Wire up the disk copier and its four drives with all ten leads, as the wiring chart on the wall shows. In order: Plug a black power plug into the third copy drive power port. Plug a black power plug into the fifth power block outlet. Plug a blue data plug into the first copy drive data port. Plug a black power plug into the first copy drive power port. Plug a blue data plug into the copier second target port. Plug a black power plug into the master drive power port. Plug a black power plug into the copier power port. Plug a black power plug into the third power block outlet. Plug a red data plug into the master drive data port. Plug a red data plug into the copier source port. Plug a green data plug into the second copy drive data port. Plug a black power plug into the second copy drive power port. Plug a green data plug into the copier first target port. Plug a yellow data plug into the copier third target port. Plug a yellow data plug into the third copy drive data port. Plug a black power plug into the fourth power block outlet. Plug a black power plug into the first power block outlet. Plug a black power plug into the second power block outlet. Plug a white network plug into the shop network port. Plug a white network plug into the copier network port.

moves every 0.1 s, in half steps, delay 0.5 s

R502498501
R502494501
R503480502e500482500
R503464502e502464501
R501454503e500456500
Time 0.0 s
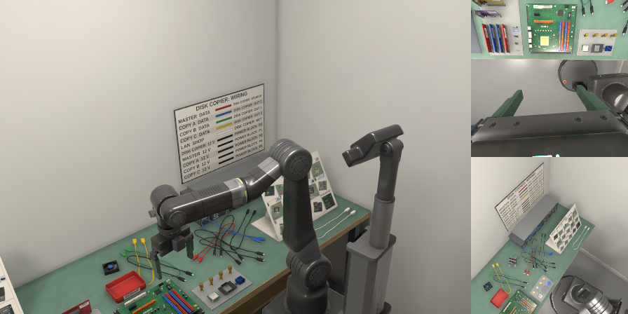C526 R449711496500600500569500572110e536636521

R501454503e500458500
R502458501e500458500
R502470501e500464500
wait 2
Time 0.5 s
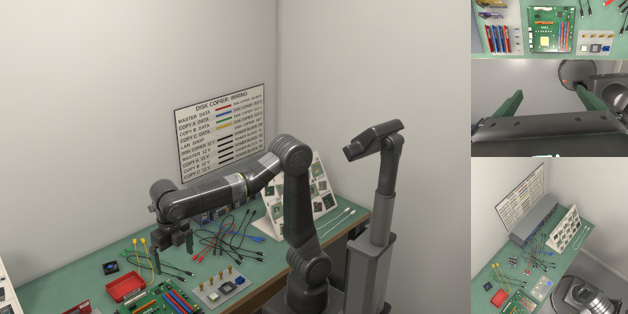C526 R449703496500600500569500572110e536630521

hold
hold
R503498502
B500498499
B500489496
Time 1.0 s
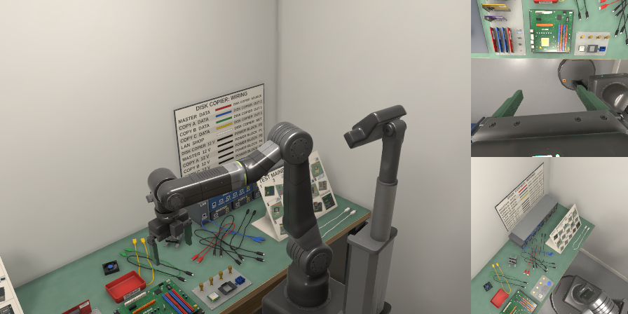C526 R449698496500600500569500572110e536623521

B500475492
B500461488
B500450484
B500444482
B500444481
B500450483
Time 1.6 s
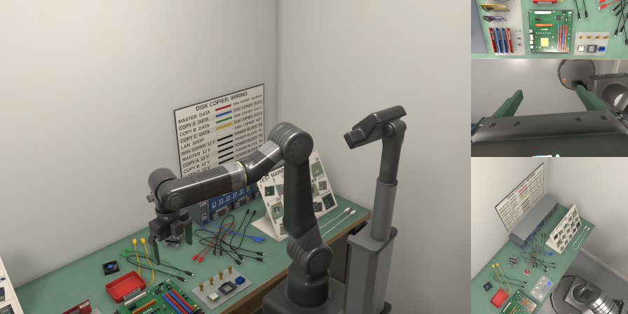C526 R450698499500600500570499571110e540623525

B500459486
B500471491
B500486495
hold
hold
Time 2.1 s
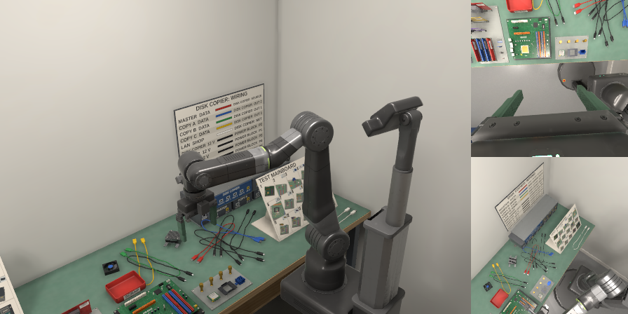C526 R470698527500600500574500567110e561623547

hold
hold
hold
hold
hold
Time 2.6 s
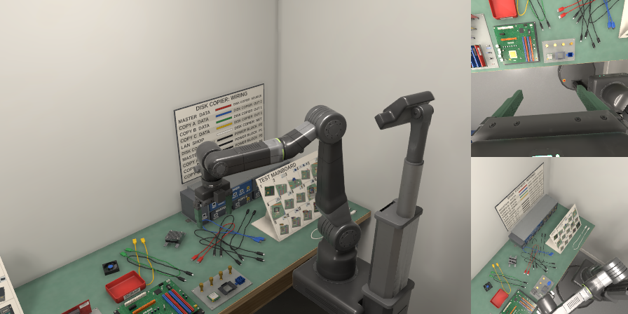C526 R477698536500600500576500565110e566623553

R515504537504510500460
R531510575510520498460
R541510595512526499460
R543512601513528497460
R543514605513528496460
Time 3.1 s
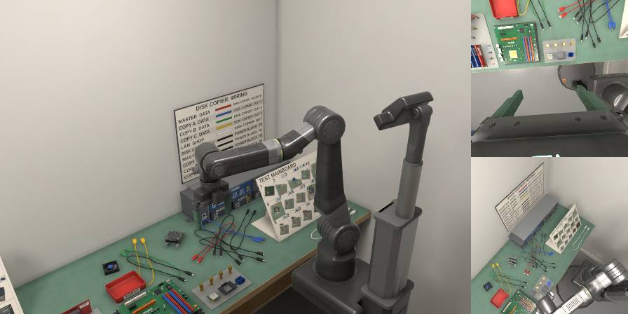C526 R477698536500600500576500565110e566623553

R543514605513528496476
R545514604513528496500
R545514604514528494500
R545514604514528494500
R545514604513528493500
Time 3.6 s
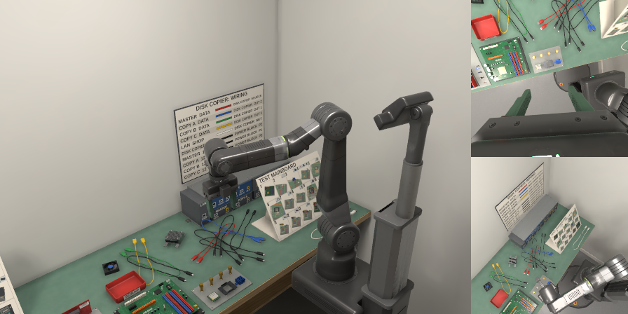C526 R486701558503600509588493548058e575622558

R545514604514528491500
R545514604514528491500
R545512604512528490500
R546512603510528489500
R546514603510526489500
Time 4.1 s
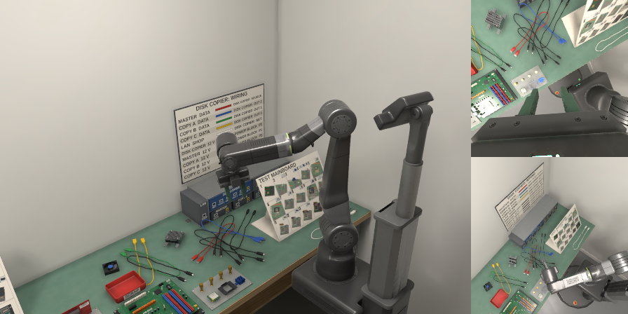C526 R499705589513597519597484519044e578621560

R546514603511526488500
R546514603511526488500
R544512602508526488500
R545512600508526488500
R547514601509526487500
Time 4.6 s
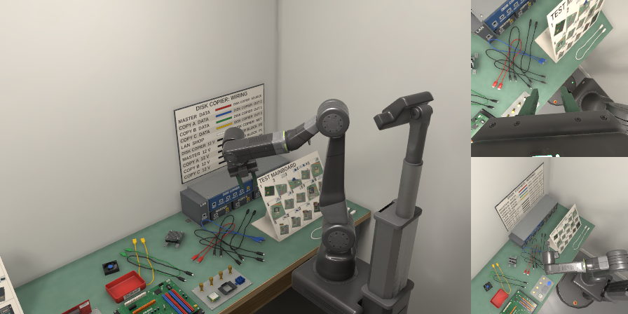C526 R511709614526594522597475494044e573622564

R545514600507526486500
R545512600505526487500
R545512600505524487500
R545514600505524487500
R546514598503524486500
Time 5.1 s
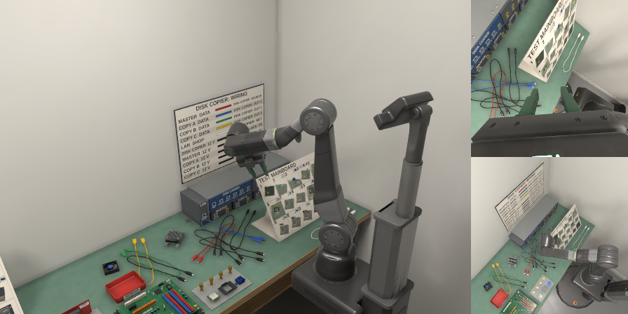C526 R525713644543588520587465466044e562625575

R546512598503524486500
R545514595502524487500
R546518589502524487500
R550530564500516491500
R551538537501508494500
